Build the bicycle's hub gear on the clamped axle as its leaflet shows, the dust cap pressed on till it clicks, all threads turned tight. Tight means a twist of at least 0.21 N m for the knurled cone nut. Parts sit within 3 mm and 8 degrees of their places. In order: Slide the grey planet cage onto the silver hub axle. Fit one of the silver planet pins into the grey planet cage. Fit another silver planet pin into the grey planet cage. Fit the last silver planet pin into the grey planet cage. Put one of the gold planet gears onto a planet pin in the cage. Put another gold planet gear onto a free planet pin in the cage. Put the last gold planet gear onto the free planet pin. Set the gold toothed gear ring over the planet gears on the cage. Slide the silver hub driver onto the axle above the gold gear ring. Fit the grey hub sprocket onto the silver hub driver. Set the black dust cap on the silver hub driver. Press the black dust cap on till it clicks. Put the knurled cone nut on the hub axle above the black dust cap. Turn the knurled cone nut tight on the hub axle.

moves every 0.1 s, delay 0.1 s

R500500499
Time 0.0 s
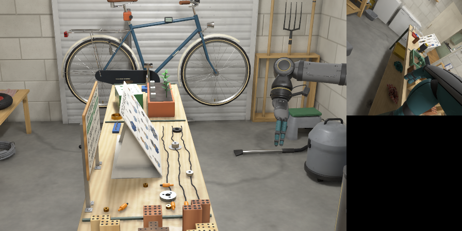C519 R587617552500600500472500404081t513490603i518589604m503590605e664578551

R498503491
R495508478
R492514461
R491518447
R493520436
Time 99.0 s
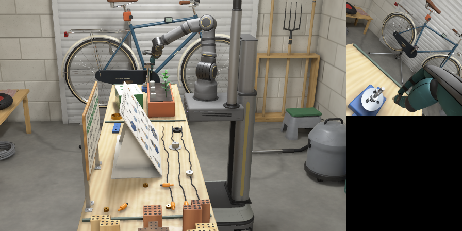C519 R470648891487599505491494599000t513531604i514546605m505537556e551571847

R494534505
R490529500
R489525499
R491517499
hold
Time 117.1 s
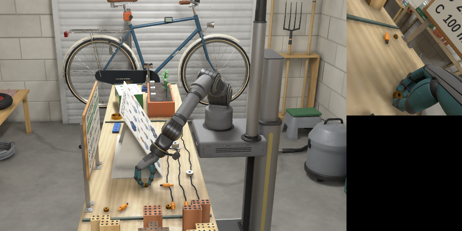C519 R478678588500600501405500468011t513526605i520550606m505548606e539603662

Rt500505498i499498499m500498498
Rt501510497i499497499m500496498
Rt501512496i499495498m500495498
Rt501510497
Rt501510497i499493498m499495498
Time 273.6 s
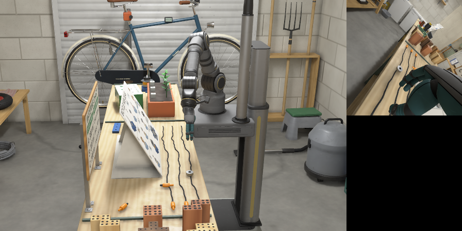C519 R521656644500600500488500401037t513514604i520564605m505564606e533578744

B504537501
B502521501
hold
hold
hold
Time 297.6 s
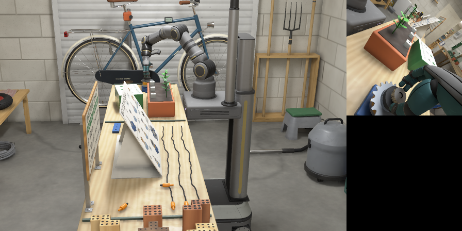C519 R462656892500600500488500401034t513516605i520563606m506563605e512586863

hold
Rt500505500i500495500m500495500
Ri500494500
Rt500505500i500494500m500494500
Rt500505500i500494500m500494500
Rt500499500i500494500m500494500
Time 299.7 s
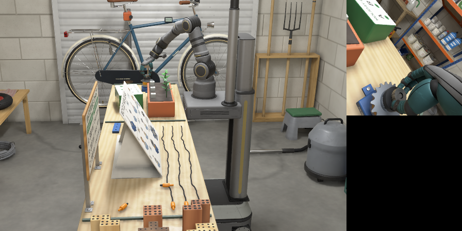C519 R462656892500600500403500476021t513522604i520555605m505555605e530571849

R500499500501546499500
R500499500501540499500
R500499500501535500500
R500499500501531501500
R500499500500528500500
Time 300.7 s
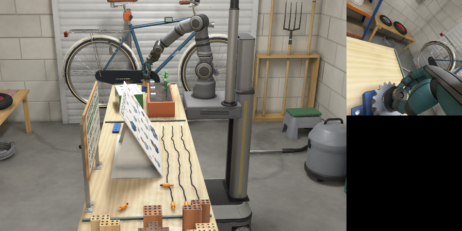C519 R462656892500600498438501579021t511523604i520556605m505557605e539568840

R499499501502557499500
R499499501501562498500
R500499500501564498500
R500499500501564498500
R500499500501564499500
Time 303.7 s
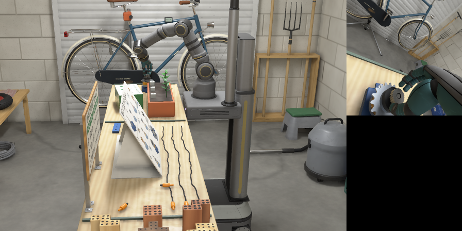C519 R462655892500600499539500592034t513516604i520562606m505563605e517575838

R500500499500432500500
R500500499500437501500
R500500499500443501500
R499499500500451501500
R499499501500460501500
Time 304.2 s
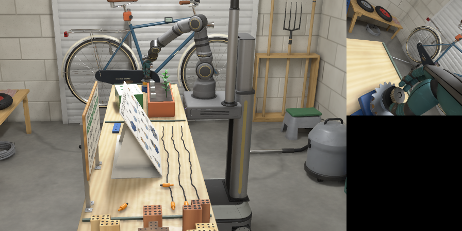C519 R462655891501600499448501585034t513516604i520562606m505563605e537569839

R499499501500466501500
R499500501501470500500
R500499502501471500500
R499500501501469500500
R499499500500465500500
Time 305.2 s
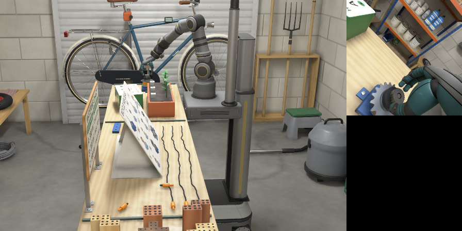C519 R462655892501600500401501489034t513516604i520562606m505563605e534570845

R499500500499430501500
R500501499499429500500
R500502499499431500500
R500504500499441500500
R500505500499455500500
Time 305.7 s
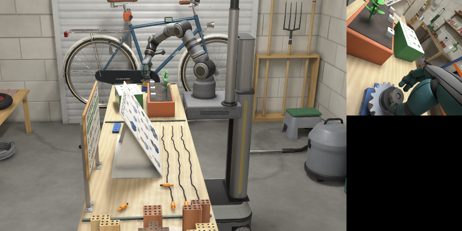C519 R462655892500600500458500409034t513516604i520562606m505563605e516580858

R500503500500474500500
R500501500500488500500
hold
hold
hold
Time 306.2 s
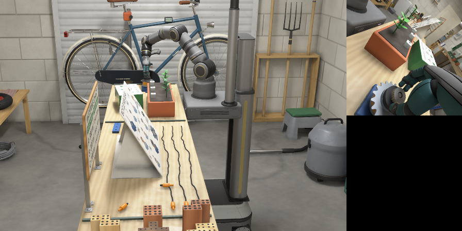C519 R462656892500600500489500401034t513516604i520562606m505563605e510586862

Rt499505500i500494500m500495500
hold
Ri500494500m500494500
Rt500504500i500494500m500494500
Rt500499500i500499500m500494500
R500500500t501503499i499496499m500498499
Rt501512497i499493497m500495497
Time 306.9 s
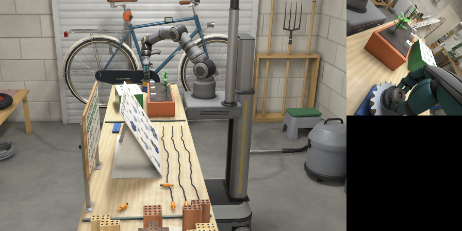C519 R462656892500600500489500401025t512519605i521556606m505556606e510586862

Rt502520494i498489497m500492496
R500500501500504500500t502522494i498489497m499491496
R500500500500510500500i498488496m499490496
R500500500500520500500t503520494
R500500500500531500500t503513496i499491497m500493497e511486488
R500500500500542500500t503514496m500494498
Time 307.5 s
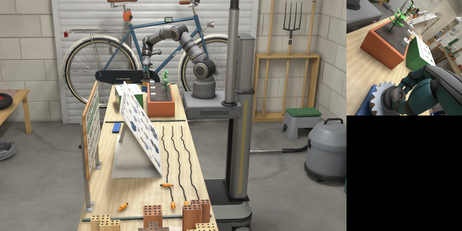C519 R462656892500600500478500402021t511522604i520555605m505555605e512585861

R500500500500552500500
R500500500500559500500t503517495i498491497m500493497
R500500500500563500500t503516496i498491498m500493498
R500500500500564500500
R501500500500564500500t504518495i499490497m500493497
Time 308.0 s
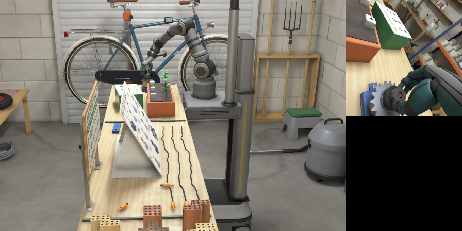C519 R462656892500600500417500444021t511521604i520555605m505555605e522575852

R500500499500559500500t504520494i499489497m500491497
R501501499500551500500t504521493i498488496m500491496
R500501499500544499500m500490496
R500501500500539499500t504520494
R500500500501534500500
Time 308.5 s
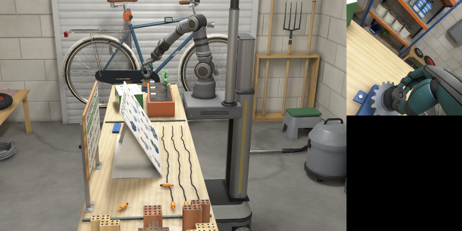C519 R462656892500600499403500525021t512523604i520556605m505556605e537569843

R499500499501530500500
R499500499501527500500
R499501499500527500500
R499501500500530499500
R499500500501537499500
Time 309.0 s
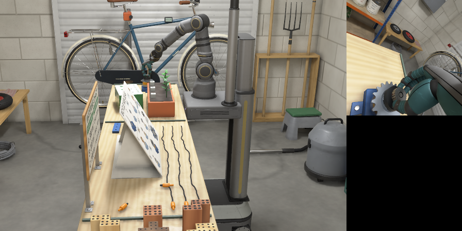C519 R462656892500600499425500566021t511523604i520556605m505557605e540568840

R499500501501544499500
R499500501502551499500
R499500501502558499500
R499500501501562498500
R499500500501564498500
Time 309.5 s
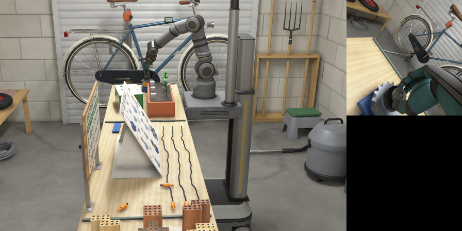C519 R462656892499600499481501598021t512523604i520556605m505556605e531570838

R499500500501564499500
R499500500501563499500
R499500500500555499500
R499500500500543499500
R499500500500527500500
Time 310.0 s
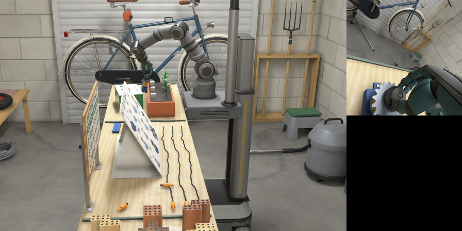C519 R462656892500600500568500574021t512522604i520555605m505556605e510580835

hold
hold
hold
Rt503517495i498489497m500491497
Rt501507498i499496499m500496499
Rt500499500i500501500m500501500
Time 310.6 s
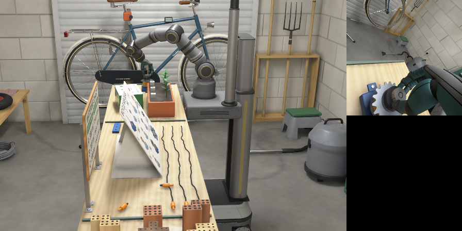C519 R462656892500600500583500556022t512522604i520556606m505557605e505584837

Rt500499500i500501500
Rt500498500i500501500m500501500
Rt500498500i500502500m500502500
Rt501495500i500505500m500504500
Ri499506499m500505499
R500500500i500504499
Ri500501500m500501500
hold
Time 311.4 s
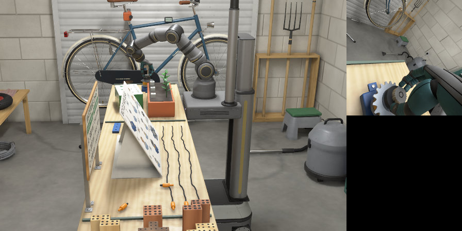C519 R462656892500600500583500556034t512516604i520563605m505563605e505584837

R500498500500495500500
R500496500500488500500
R500495500500475500500
R500496500500462500500
R501497501500448500500
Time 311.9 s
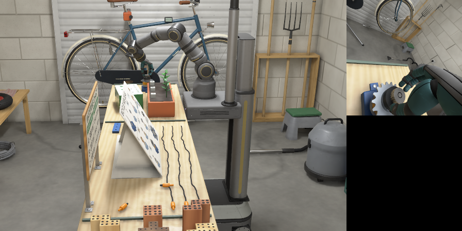C519 R462655892500600500572500570034t512516604i520563605m505563605e508581836

R501499500500438500500
R500499500500432500500
R500500499500431500500
R500500499500435500500
R500500499500442500500
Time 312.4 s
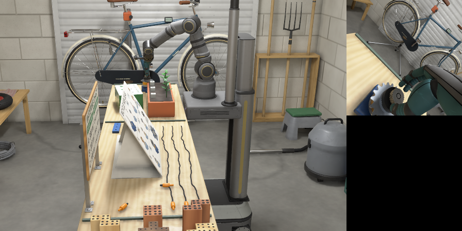C519 R462655892500600500486500599034t512516604i520563605m505563605e528571837

R499500500499448500500
R499500500500456501500
R499499501500463501500
R500499501501469501500
R500499502501471500500
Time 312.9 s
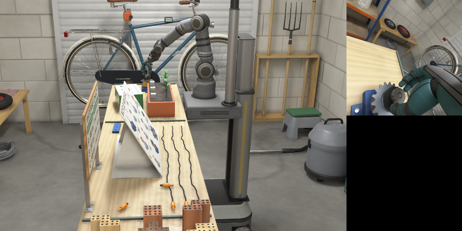C519 R462655891500600499426501567034t512516604i520563605m505563605e540568840

R500500501500470500500
R499500501500466500500
R498499500500462501500
R497498500500460501500
R497499500500453501500
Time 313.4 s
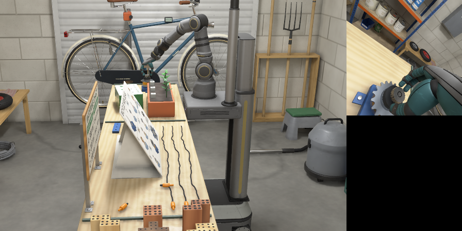C519 R463655892501600500403501524034t512516604i520563605m505563605e538569842

R498499501500443501500
R498500501500434501500
R499500501500430501500
R500501500499429500500
R500502499499429500500
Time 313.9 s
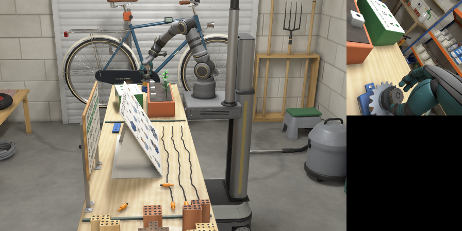C519 R462655892500600501420501440034t512516604i520563605m505563605e523574850

R500503499499437500500
R500504499499449500500
R500503500499467500500
R500502500500483500500
R500501500500494500500
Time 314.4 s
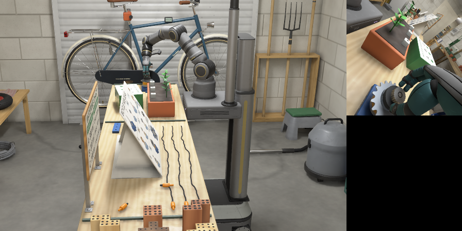C519 R462656892500600500486500401034t512516604i520563605m505563605e509586860

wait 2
Rt500501500i500499500m500499500
Rt500505500i500495500m500495500
Ri500495500
Rt500505500i500494500m500495500
Rt500504500i500494500m500495500
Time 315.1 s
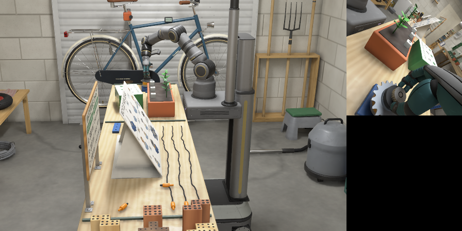C519 R462656892500600500488500401028t513519604i520559605m505559605e509587861

Rt500504500i500499500m500495500
Rt500501500i499498500m500499500
Rt501509498i499494498m500496498
Rt502516495i498490497m500493496
Rt501515496i499491497m500493497
Rt501515496i499490498m500492498
R500499500500504500500
R500499500500510500500
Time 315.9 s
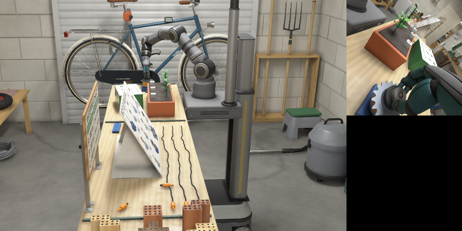C519 R462656892500600500488500401021t512522604i521556606m505555605e509587861

R500499500500521500500m500493497
R500500500500531500500e512485488
R500500500500541500500
R500500500500547500500
R500499500500551500500
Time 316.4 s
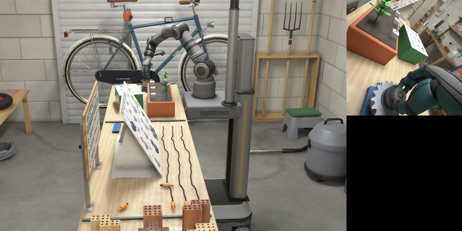C519 R462656892500600500450500413021t512522604i521555606m505555605e513582857

R500499500500552500500t504515496i498492497
R500500500500552500500
R500500500500552500500
R500500499500552500500t503518495i498491497m499492497
R500500499500552500500t503520494i498489497m499491497
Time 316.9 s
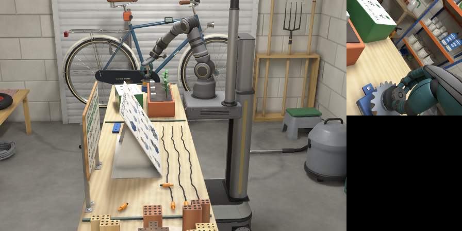C519 R462657892500600500404500473021t512522604i521555605m505555605e525573848

R500500499500548500500t504522493i498488497m499490496
R500500500500543499500m500490496
R500500500500538499500
R499500499501534500500t504520493i497487496
R499500499501531500500
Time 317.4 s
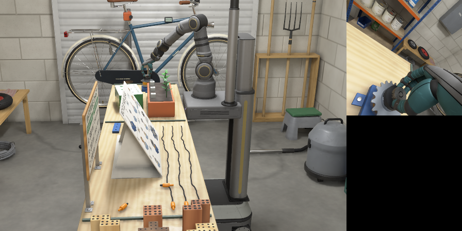C519 R462657892501600499408501539020t513523604i521556606m505556605e537569842

R499500499501528500500
R499500499500527500500
R499500499500531499500
R499500500501536499500
R498499500502541499500
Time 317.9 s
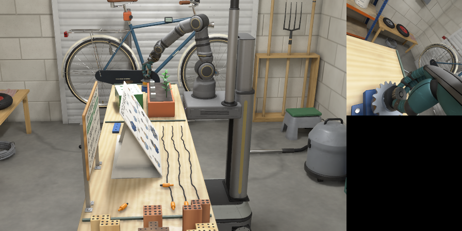C519 R462657892500600498434501575020t512524604i520556606m505556605e539568840

R499499501502546499500
R499499501501550499500
R499500501501552499500e458513480
R499500500501553499500
R498499500501553499500
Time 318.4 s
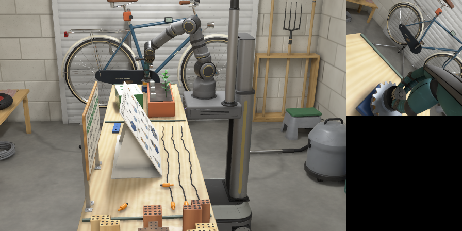C519 R462657892499600499498501600020t513523604i520556606m505555605e528571835

R499499500501553499500
R499500500500552499500
R499500500500549499500
R499500500499543499500t501519494i498488496m500491497
R499500500500532499500
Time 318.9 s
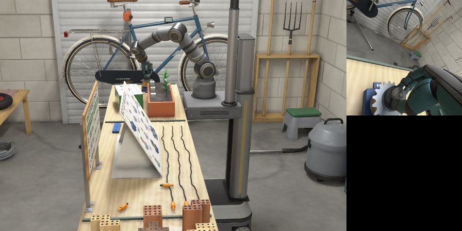C519 R462657892499600500569500573020t513523604i520556606m505555605e509581830

R499500500500519499500
R499500500500508500500t502514496i499490497m500493497
hold
Rt502515496i498490497m500492497
Rt503517495i498489497m500491497
Rt501511497i498493498m500494498
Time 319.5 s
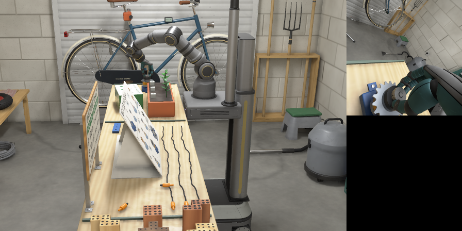C519 R462657892500600500583500555022t512522604i521556606m505556605e503586832

Rt500502500i500499500m500499500
Rt500499500i500501500m500501500
Rt500498500i500501500m500502500
Rt500498500i500502500m500502500
Rt500497500i500502500m500502500
Rt500495500i500506500m500505500
Ri499505499
Rt501497500i499503499
hold
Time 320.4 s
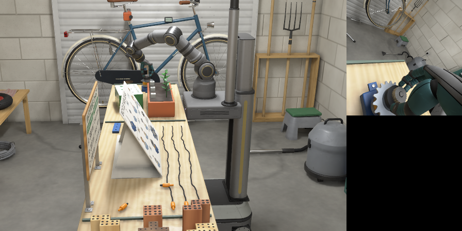C519 R462657892500600500583500556034t512516604i521563605m505562606e503586832

R500499500500498500500
R500497500500492500500
R500495500500482500500i500499500
R501495500500468500500
R501496501500455500500
R501498501500443500500
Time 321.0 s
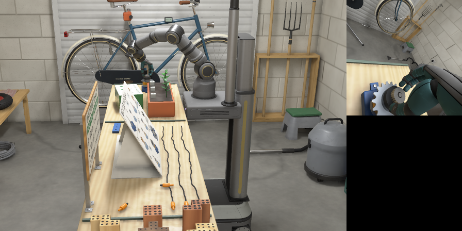C519 R462656892500600500572500570035t513516604i520563605m505563606e507582831

R500499501500435500500
R500500500500431500500
R500500499500432500500
R500500499500439500500
R499500499500445500500
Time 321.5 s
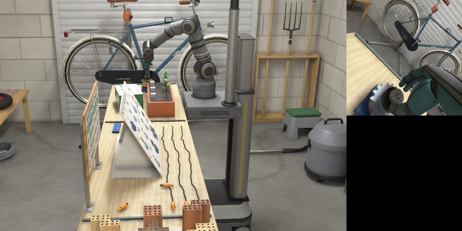C519 R462655892500600500486500599035t513516604i520562605m505563606e529570835

R499500499500453500500
R499499500500461501500
R500499501500467501500
R500499502500470500500
R500500502500471500500
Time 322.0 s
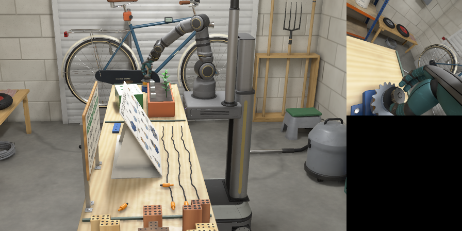C519 R462655891500600499427501568035t513516604i520562605m505563606e540568840

R499500501500470500500
R498500500500466500500
R498499500500463501500
R497498500500460502500
R498498501500452502500
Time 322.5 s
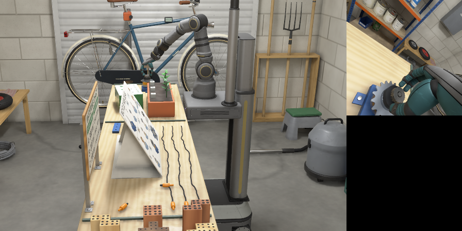C519 R463656892502600499404502527035t513516604i520562605m505563606e537569841

R498499501500441501500
R498500501500433501500
R499500500500430501500
R500501500500429500500
R500502499499430500500
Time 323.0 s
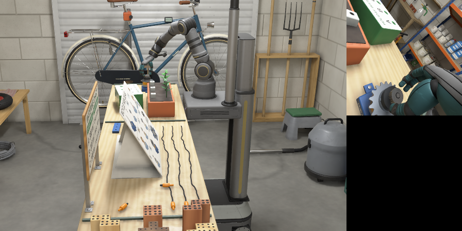C519 R462655892500600501416500445035t513516604i520562605m505563606e520575849

R500504499499439500500
R500505499499452500500
R500503500499470500500
R500502500
R500500500500495500500
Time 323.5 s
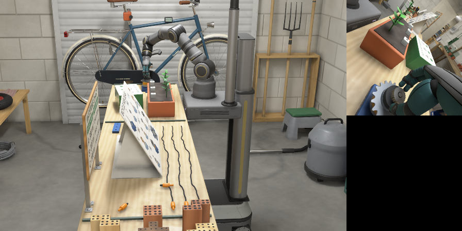C519 R462656892500600500484500401035t513516604i520562605m505563606e508587859

hold
hold
Rt500502500i500499500m500497499
Rt500505500i500496500m500494499
hold
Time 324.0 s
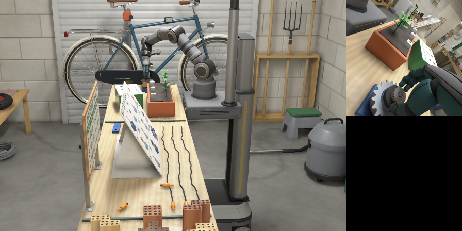C519 R462657892500600500489500401033t513516604i520562605m505562605e507588859

Rt500505500i500496500m501495500
Rt500504500i500496500m501496500
R500500500t500502500i500496500m500501500
Ri499500500m500499500
Rt501511497i499497499m499495498
Rt501518495i499493498m500491497
Rt501518495i499492498
Rt502518495i499491498m500491497
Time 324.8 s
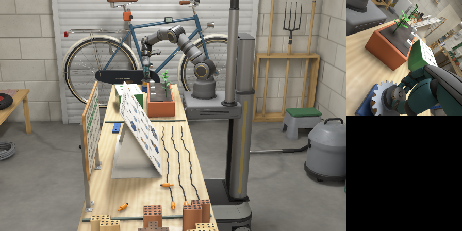C519 R462657892500600500489500401022t512523604i520557605m506556605e507588859

R500500499500505500500i499491498m499490497
R500499499500512500500t503519494
R500499499500524500500i499491498e508489491
R500499500500534500500
R500499499500543500500t503521493i499490497m500490496
R500500499500548500500
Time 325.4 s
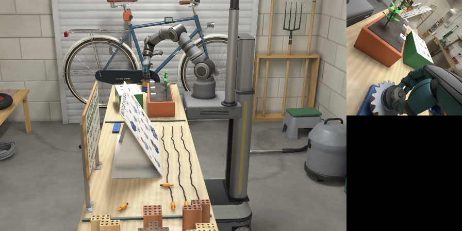C519 R462657892500600500466500406021t512522604i520556605m505555605e509584857

R501500499500551500500i498490497m500491496
R501500499500552500500
R500499499500553500500
R500499499499553500500
R500500499499553500500
